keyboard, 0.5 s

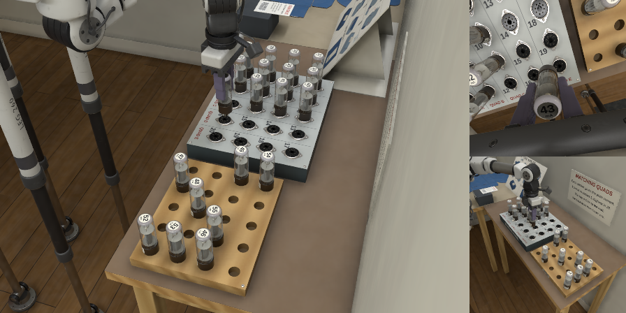R -31 692 937, 1 100 0, -43 0 -90, 29. Base. Camera 861, -1 69 72, 100 1 0

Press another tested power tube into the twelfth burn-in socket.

> d14 f4 w91 q7 x8
